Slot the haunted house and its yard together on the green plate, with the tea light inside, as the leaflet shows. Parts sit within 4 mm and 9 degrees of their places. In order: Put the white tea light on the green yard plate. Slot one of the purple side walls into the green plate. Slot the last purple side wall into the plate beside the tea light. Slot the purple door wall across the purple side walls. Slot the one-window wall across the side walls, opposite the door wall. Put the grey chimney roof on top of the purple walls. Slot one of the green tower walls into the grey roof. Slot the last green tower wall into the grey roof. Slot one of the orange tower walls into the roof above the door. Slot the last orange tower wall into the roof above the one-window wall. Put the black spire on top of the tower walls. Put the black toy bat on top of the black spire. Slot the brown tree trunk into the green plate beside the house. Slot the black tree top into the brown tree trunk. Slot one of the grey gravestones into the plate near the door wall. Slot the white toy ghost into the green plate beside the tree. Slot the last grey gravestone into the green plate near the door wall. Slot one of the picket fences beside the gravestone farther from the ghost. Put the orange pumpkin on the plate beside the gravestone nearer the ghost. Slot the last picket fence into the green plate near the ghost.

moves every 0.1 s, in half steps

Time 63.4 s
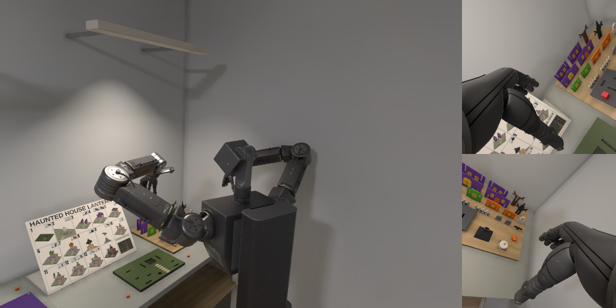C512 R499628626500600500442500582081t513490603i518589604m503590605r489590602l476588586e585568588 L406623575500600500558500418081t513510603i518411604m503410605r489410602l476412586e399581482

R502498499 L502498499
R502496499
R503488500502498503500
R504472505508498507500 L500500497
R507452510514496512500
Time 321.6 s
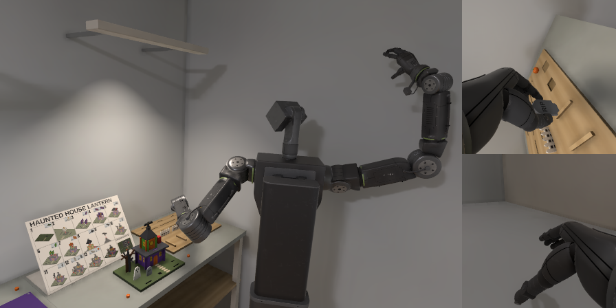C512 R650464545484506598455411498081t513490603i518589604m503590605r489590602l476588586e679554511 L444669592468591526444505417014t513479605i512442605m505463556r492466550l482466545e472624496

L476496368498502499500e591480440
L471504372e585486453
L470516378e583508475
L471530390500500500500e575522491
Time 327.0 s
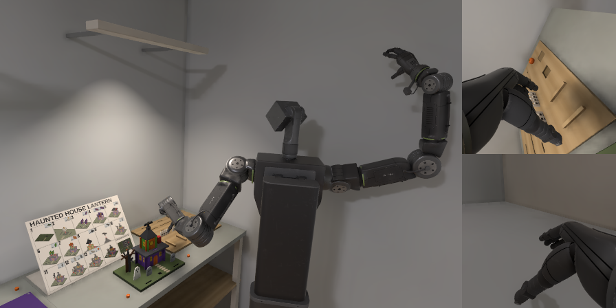C512 R650464545483506598455411498081t513490603i518589604m503590605r489590602l476588586e679554511 L432673594472593523443503418054t513506605i513416605m505464562r492467556l482467550e469633506

L482520634496500495500e436526613
L482524634496498495500
L483528632496498495500
L483532629496498495500
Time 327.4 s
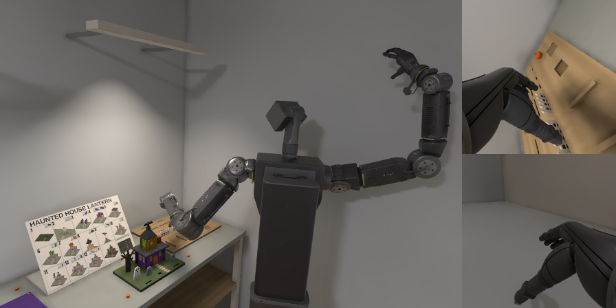C512 R650464546483506598455411498081t513490603i518589604m503590605r489590602l476588586e679554511 L429677617475595520444503418054t513506605i513416605m505464562r492467556l482467550e459636525

L483538622496500495500
L486540610496500495500
L490542584
L493538558498500499500
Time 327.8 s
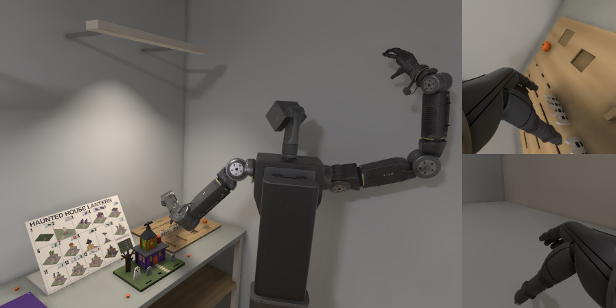C512 R650464546484506598455411498081t513490603i518589604m503590605r489590602l476588586e679554511 L427684635478596517444502417054t513506605i513416605m505464562r492467556l482467550e454637545

L496526531
hold
hold
hold
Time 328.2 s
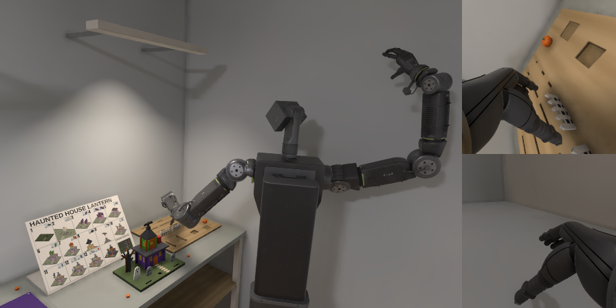C512 R650464546484506598455411498081t513490603i518589604m503590605r489590602l476588586e679554511 L426687639478596517444502417054t513506605i513416605m505464562r492467556l482467550e454637550

hold
hold
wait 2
L502500497
hold
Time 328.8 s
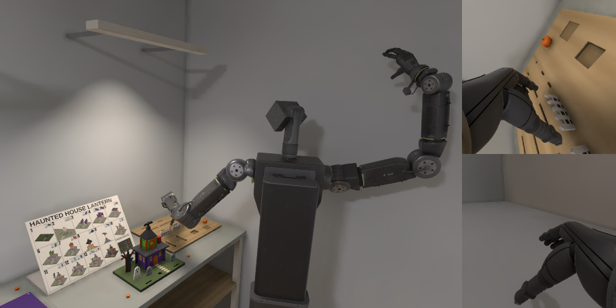C512 R650464546484506598455411498081t513490603i518589604m503590605r489590602l476588586e679554511 L426687639478596517444502417054t513506605i513416605m505464562r492467556l482467550e455637549

hold
hold
hold
L500508500
L498518499
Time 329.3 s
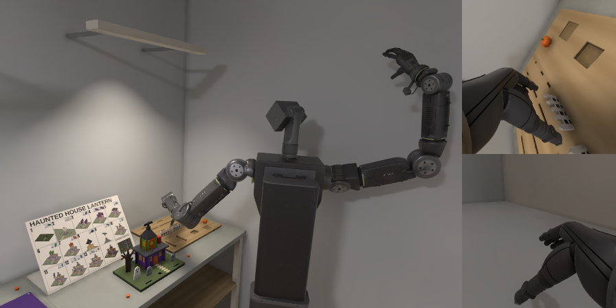C512 R650464546484506598455411498081t513490603i518589604m503590605r489590602l476588586e679554511 L426688639478596517444502417054t513506605i513416605m505464562r492467556l482467550e455637549

L498530499
L498534499t500498500i500502500
L500532500t500496500i500507500
L500522500i500509500
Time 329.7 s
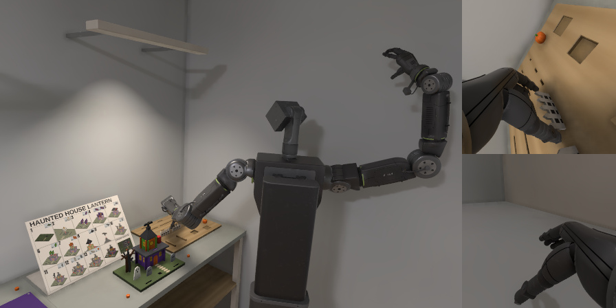C512 R650464546484506598455411498081t513490603i518589604m503590605r489590602l476588586e679554511 L426694639478596517444502417048t513503605i513421606m505464562r492467556l482467550e456638551

L500514500t500497500i500504500
Lt500496500
Li500498500
Li500504500m500500499r500499499
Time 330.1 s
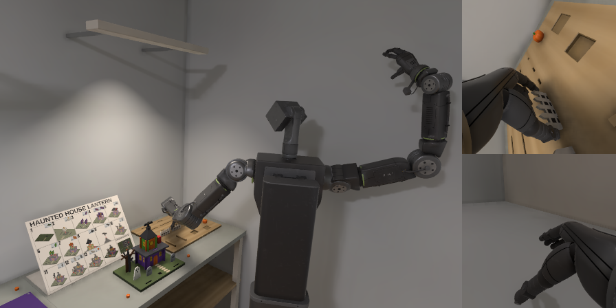C512 R650464546484506598455411498081t513490603i518589604m503590605r489590602l476588586e679554511 L426695639478596517444502417045t513500605i513421606m505464562r492467556l482467550e456639551

L500498500t500496501i500508501m500500497r500500498l500500498
L500494500t500497501r500500497
L500478500t500495500i500507500m500500497
L501462496t500494500m500500497r500500498l501500498
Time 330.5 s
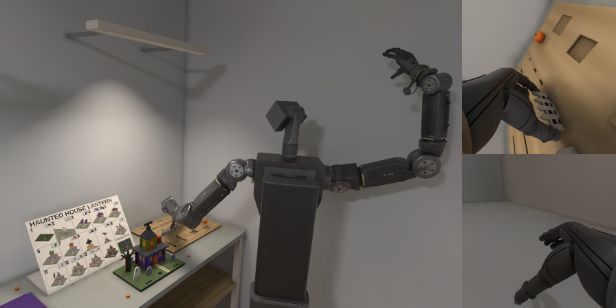C512 R650464546484506598455411498081t513490603i518589604m503590605r489590602l476588586e679554511 L426693639478596517444502417045t513501605i513424606m505464559r492467553l482467548e456639551

L506450483r500500498
L515448467m500500498l500500498
L529448438
L538452412
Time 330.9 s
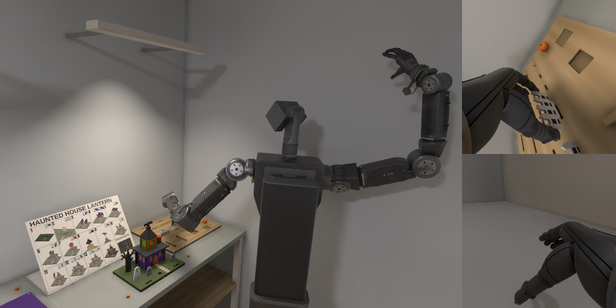C512 R650464546484506598455411498081t513490603i518589604m503590605r489590602l476588586e679554511 L429684633478596517444502417045t513501604i512424605m505464557r492467551l482467546e455637543

L543458390t500494501m500499499r500499499l500499499e529498383
L546464377
L543472371
L540478369
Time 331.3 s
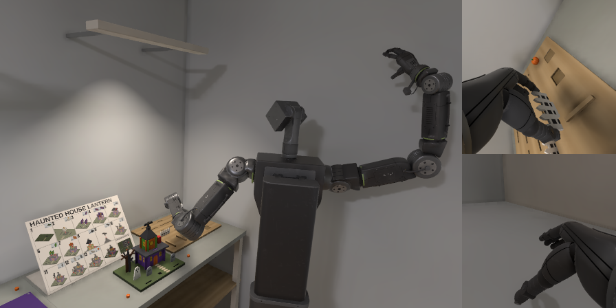C512 R650464546484506598455411498081t513490603i518589604m503590605r489590602l476588586e679554511 L437678612478596517444502417045t513501605i512424605m505463556r492466550l482466545e461637523

L534484367
L528488365
L523494365
L520498363e579464404
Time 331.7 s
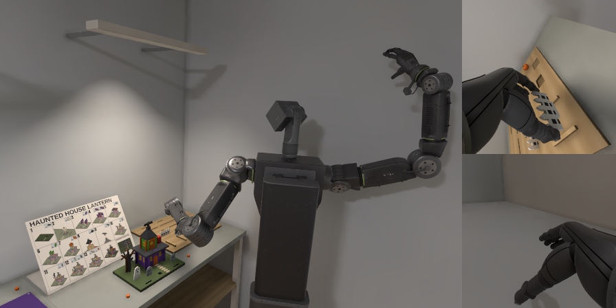C512 R650464545484506598455411498081t513490603i518589604m503590605r489590602l476588586e679554511 L441676590478596517444502417045t513501605i512424605m505463556r492466550l482466545e471632504

L516504362
L510512363
L505522365
L501532370499502497500
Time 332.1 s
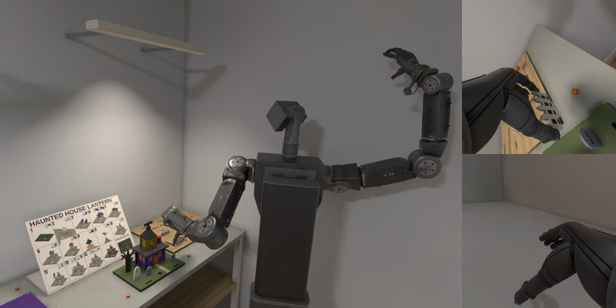C512 R651464545484506598455411498081t513490603i518589604m503590605r489590602l476588586e679554511 L443678567478596518444502417045t513501605i512424605m505463556r492466550l482466545e485625490

L497548384
L494560406
L495562437
L498556466
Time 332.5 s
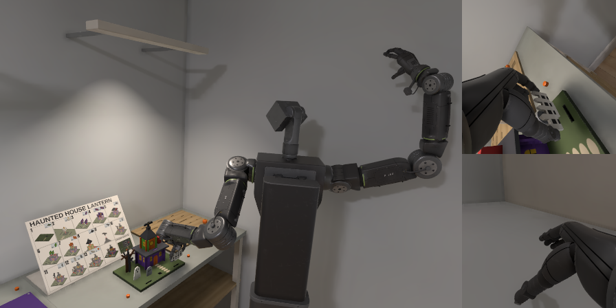C512 R651464545484506598455411498081t513490603i518589604m503590605r489590602l476588586e679554511 L443688552479596518443503418045t513501605i512424605m505463556r492466550l482466545e493623486

L499538487
L499520497
hold
hold
hold
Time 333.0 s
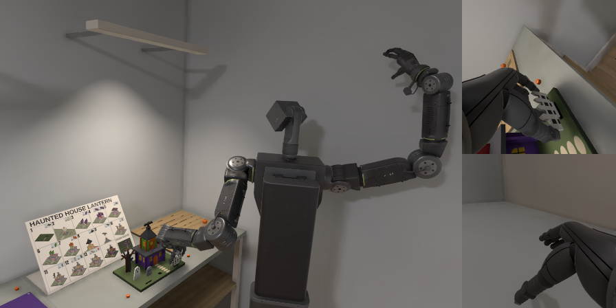C512 R651464545484506598455411498081t513490603i518589604m503590605r489590602l476588586e679554511 L443691551479596518443503418045t513501605i512424605m505463556r492466550l482466545e493625487

hold
hold
L498500503
L497500505
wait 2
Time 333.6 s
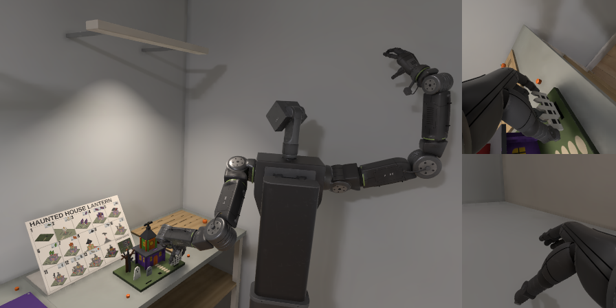C512 R651464545484506598455411498081t513490603i518589604m503590605r489590602l476588586e679554511 L442691551479596517443503418045t513501605i512424605m505463556r492466550l482466545e493625487

hold
L501506503501500503500
L501510503499500504500
L501514503
L501516503
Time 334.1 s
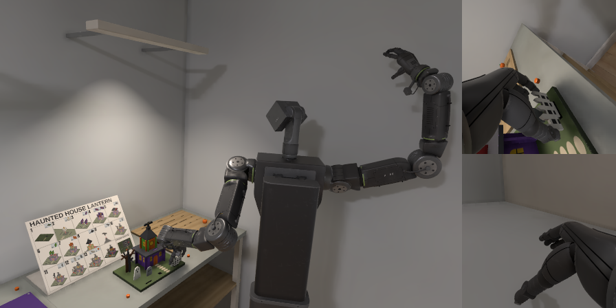C512 R651464545484506598455411498081t513490603i518589604m503590605r489590602l476588586e679554511 L443693551477596517443501418045t513501605i512424605m505463556r492466550l482466545e494625487

L501516503
L499514502
L499510502
hold
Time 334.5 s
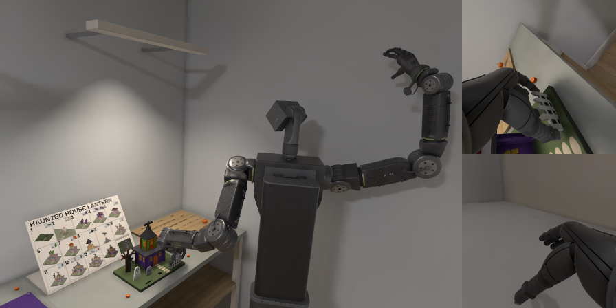C512 R651464545484506598455411498081t513490603i518589604m503590605r489590602l476588586e679554511 L443695551477596517443501418045t512501605i512424605m505463556r492466550l482466545e494626488

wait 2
L499500502t500497500i500503500
Lt501500500i501500500
Lt500501500i500499500
L499498502t500502500i500498500
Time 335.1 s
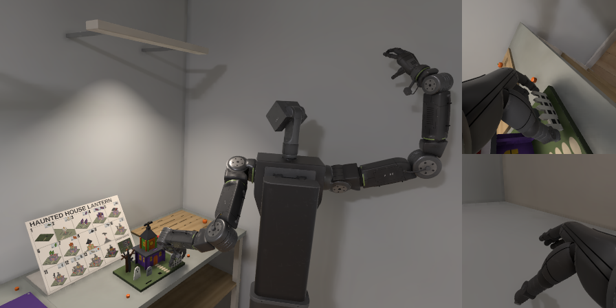C512 R651464545484506598455411498081t513490603i518589604m503590605r489590602l476588586e679554511 L443695551477596517443501418047t513502604i513423605m505463556r492466550l482466545e494626488

Lt500502500i500498500
Lt500503500i500497500
L499496502t500504500i500493500m500501502r500500502l500500501
L499492502t500502500i500494500m500501504r500500503l500500502
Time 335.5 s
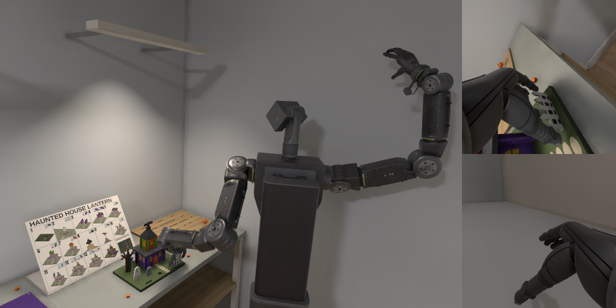C512 R651464545484506598455411498081t513490603i518589604m503590605r489590602l476588586e679554511 L443694551477596517443501418054t512506604i512417605m505463557r492466551l482466546e494626488

L499478502m500500505r500500504
L501464506t500497500i500504500m500500505r500500504l500501504
L503454521t500491500i500510500
L506450542500498500500t500488500i500512500
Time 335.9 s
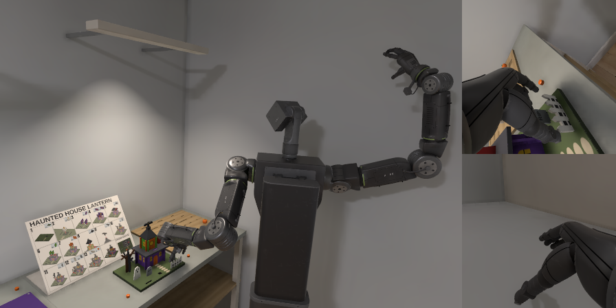C512 R651464545484506598455411498081t513490603i518589604m503590605r489590602l476588586e679554511 L443689552477596517443501418049t513503605i513420605m505463562r492466555l482467549e494624486

L512454573500496500500t500489500i500512500
L518460597499492497500t500489500i500505500
L522470617499492497500t500495500i500505500
L523476627501490496500t500496500i500504500e463544545
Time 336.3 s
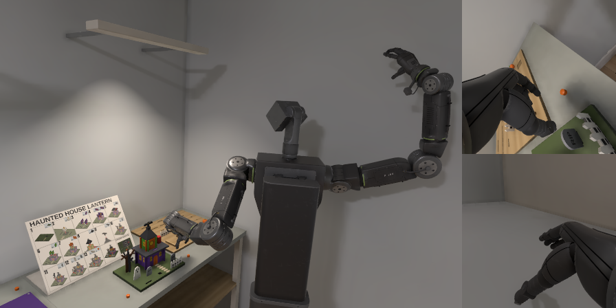C512 R651464545484506598455411498081t513490603i518589604m503590605r489590602l476588586e679554511 L446683566477596516446501416031t513490605i513430605m505463562r492466556l482467550e489626489

L525484631501490496500t500501500i500501500
L526488632502490497500t500496500i500505500m500500499r500500499l501500499
L525492631501490498500t500499500i500501500m500500499r500501500l501500500
L525494631501492498500t500498500i500503500
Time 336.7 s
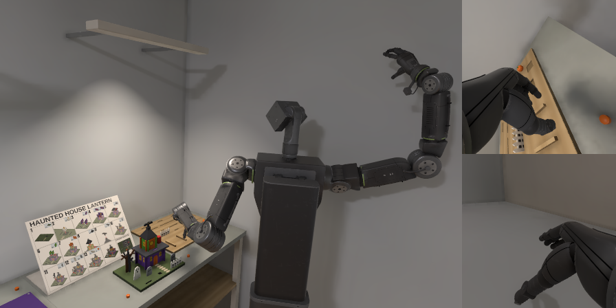C512 R651464545484506598455411498081t513490603i518589604m503590605r489590602l476588586e679554511 L451680590478597514452502413027t513488605i513434605m505463562r492466555l482467550e482634499

L525498631499492497500i500499500m500500501e468558596
L524500632499490497500m500500501
L524502632501490498500i500499500
L525502631501490498500r500499500
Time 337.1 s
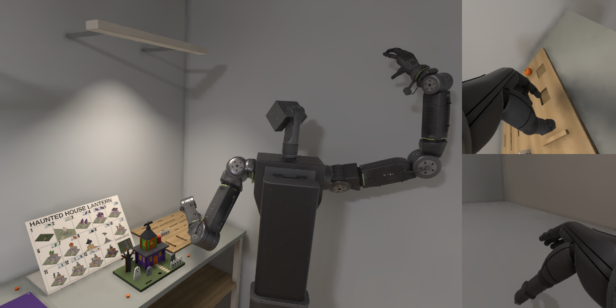C512 R651464546484506598455411498081t513490603i518589604m503590605r489590602l476588586e679554511 L454681610479597513456502410027t513488605i513434605m505463563r492467556l483467550e477644516

L525504631501492498500
L526508629501492498500e498536620
L526510629501490498500e507530621
L526512629501490498500e513524623
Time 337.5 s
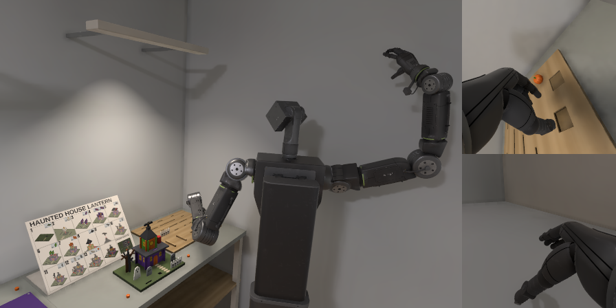C512 R651464546484506598455411498081t513490603i518589604m503590605r489590602l476588586e679554511 L458682632480597512461503408027t513488605i513434605m505463563r492466556l483467550e476650536

L526514629501492496500e516514622
L527518627501492496500
L524522621501492498500
L523526608501492498500
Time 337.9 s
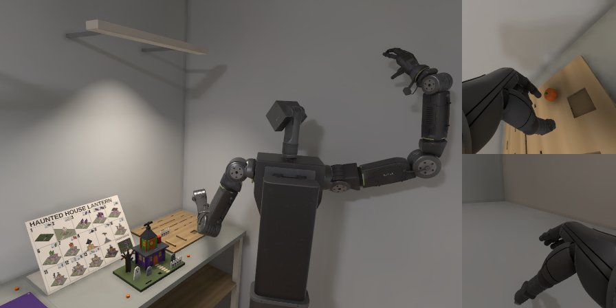C512 R651464546484506598455411498081t513490603i518589604m503590605r489590602l476588586e679554511 L463685656481598510466503406027t513488605i513434605m505463563r492466556l483467550e478652557

L519528584
L514528559
L508520532
L504512512
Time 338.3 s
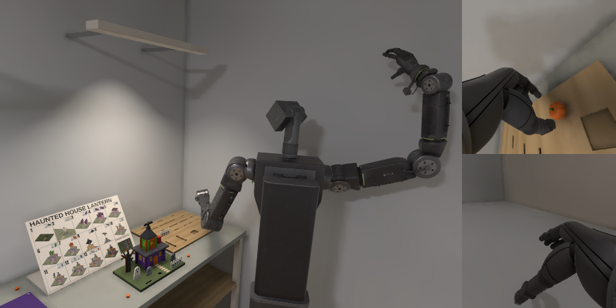C512 R651464546484506598455411498081t513490603i518589604m503590605r489590602l476588586e679554512 L465689665481598510468503405027t513488605i513434605m505463563r492466556l483467550e481650568

hold
hold
hold
L498500499500498500500
hold
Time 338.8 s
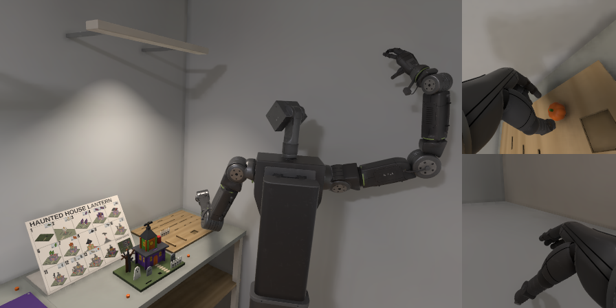C512 R651464546484506598455411498081t513490603i518589604m503590605r489590602l476588586e679554511 L465689666481598510468504405027t513488605i513434605m505463563r492466556l483467550e481650568

hold
hold
L499508497
L499518494
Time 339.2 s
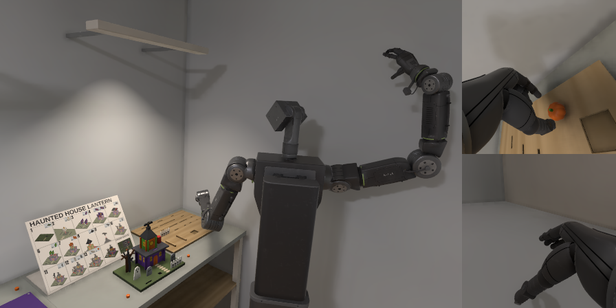C512 R651464546484506598455411498081t513490603i518589604m503590605r489590602l476588586e679554512 L465690666481598510469504405027t513488605i513434605m505463563r492466556l483467550e481650568

L499530494
L499536494t500497500i500503500
L499532497t500492500i500505500
L499524497t500495500i500505500
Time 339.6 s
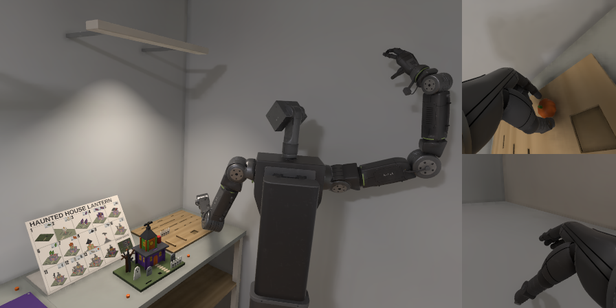C512 R651464546484506598455411498081t513490603i518589604m503590605r489590602l476588586e679554512 L465696665481598510469504405021t513484605i513437605m505463563r492466556l483467550e482651568

L498512499t500495500i500505500
L498506499t500495500i500505500
Lt500498500i500503500
Lt500495499i500505499m500500499r500500499l500500499
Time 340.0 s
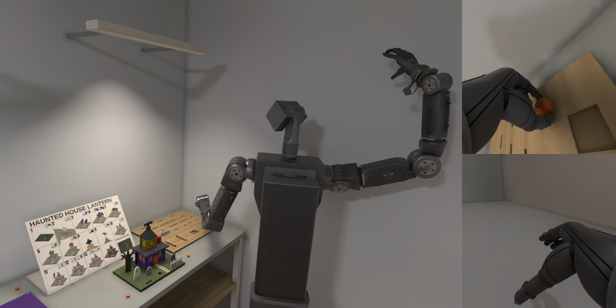C512 R651464546484506598455411498081t513490603i518589604m503590605r489590602l476588586e679554512 L465697665481598510469504405016t513481605i513440606m505463563r492466556l483467550e482651568

L498498499t501494499i501506499m500500497r500500497l500500498
L498494499t501493498i501507498
L501482496t500493499i501507499m500500497l500500498
L500470488m500500497r500500498l500500498
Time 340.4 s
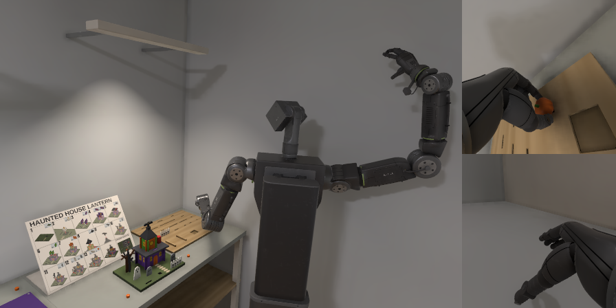C512 R651464546484506598455411498081t513490603i518589604m503590605r489590602l476588586e679554512 L465695665481598510469504405015t513480605i513441605m505463559r492466553l482467548e482651568

L500462467r500500498
L500458441m500500497r500500498l500500498e498512444
L501460410e498514415
L501462388e499512395
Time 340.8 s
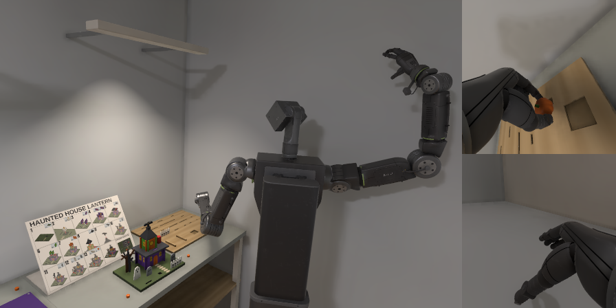C512 R651464546484506598455411498081t513490603i518589604m503590605r489590602l476588586e679554511 L466689657481598510469504405015t513480605i513441606m505463556r492466551l482467546e481653559

L500468376r499499499l500499499e500506383
L496472371e500498379
L492476369e501488377
L488480368e504480373
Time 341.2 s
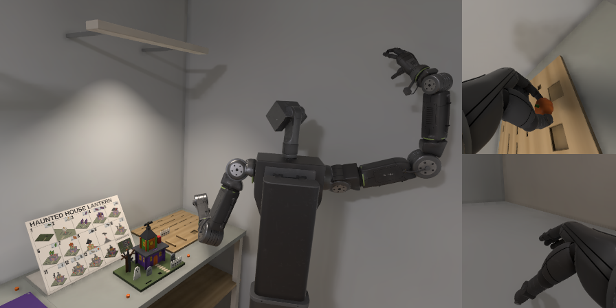C512 R651464546484506598455411498081t513490603i518589604m503590605r489590602l476588586e679554511 L465684633481598511469504405015t513480605i513441606m505463556r491465550l482466545e482653539

L483482368e506472373
L479484367
L475486367498502499500e489438366
L472488367e488426368
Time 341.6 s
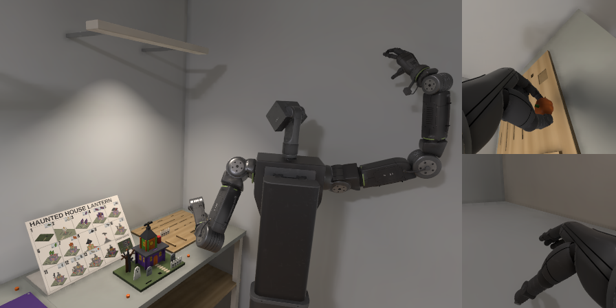C512 R651464546484506598455411498081t513490603i518589604m503590605r489590602l476588586e679554511 L462681611481598511468504405015t513480605i513441606m505463556r491465550l482466545e482647518

L467490367e506426380
L464492369e525430392
L460494371e530428403
L456496373e526424412
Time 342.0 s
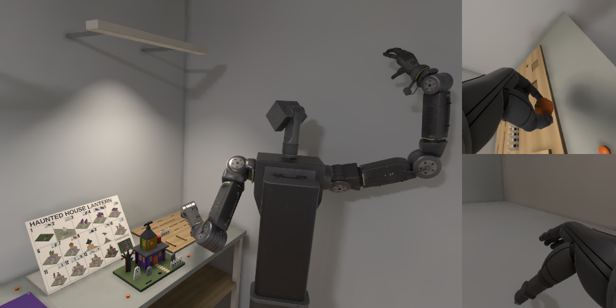C512 R651464545484506598455411498081t513490603i518589604m503590605r489590602l476588586e679554512 L456679589482598511468504405015t513480605i513441606m505463556r491465550l482466545e484634498

L452498376e524424423
L449502376e524428434
L444504377e527440448
L440506380e541472470
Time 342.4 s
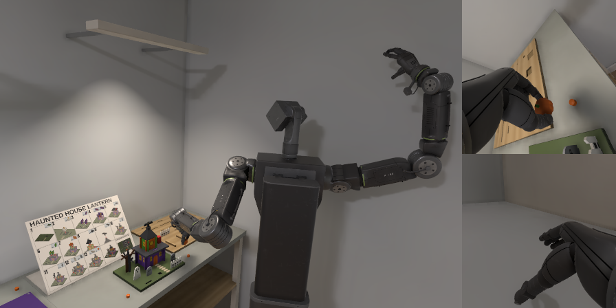C512 R651464545484506598455411498081t513490603i518589604m503590605r489590602l476588586e679554512 L447680568481598511468504405015t513480605i513441606m505463556r491465550l482466545e489622487

L438510383e542494487
L437514385e532504495
L434522388e515510503
L432530392e501516510
